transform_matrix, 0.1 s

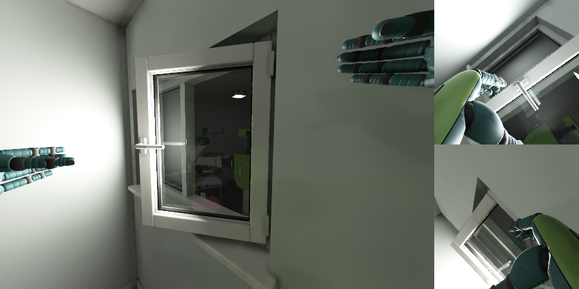R 311 -213 1630, 52 85 10, 79 -53 31, 96, tips 15 -12 123, 21 106 124, 4 106 125, -13 107 122, -28 104 102. L 462 272 1469, 72 -69 4, -69 -72 -6, 96, tips 15 12 123, 21 -106 124, 4 -106 125, -13 -107 122, -28 -104 102. Camera 141 -10 1517, 99 -10 -8, -10 -99 0
right matrix: -0.319 0.790 0.523 0.311 0.081 -0.527 0.846 -0.213 0.944 0.312 0.104 1.630; gripper: 0.096; thumb: 0.015 -0.012 0.123; index: 0.021 0.106 0.124; middle: 0.004 0.106 0.125; ring: -0.013 0.107 0.122; little: -0.028 0.104 0.102
left matrix: -0.067 -0.689 0.722 0.462 -0.018 -0.722 -0.691 0.272 0.998 -0.059 0.036 1.469; gripper: 0.096; thumb: 0.015 0.012 0.123; index: 0.021 -0.106 0.124; middle: 0.004 -0.106 0.125; ring: -0.013 -0.107 0.122; little: -0.028 -0.104 0.102

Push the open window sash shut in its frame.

right matrix: -0.320 0.791 0.522 0.311 0.080 -0.526 0.846 -0.213 0.944 0.313 0.105 1.630
left matrix: -0.097 -0.736 0.670 0.501 0.026 -0.675 -0.738 0.237 0.995 -0.054 0.085 1.463
